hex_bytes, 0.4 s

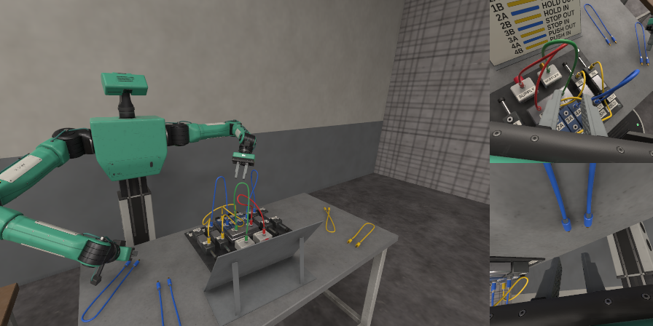R -461 627 790, 9 62 78, -99 0 12, 28. L -19 389 1063, -17 76 -63, -98 -7 18, 28. Base. Camera 706, 0 29 96, 100 -1 0

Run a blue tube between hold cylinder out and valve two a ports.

82C802831805800805BDC8097F7802800800800BFA800800800
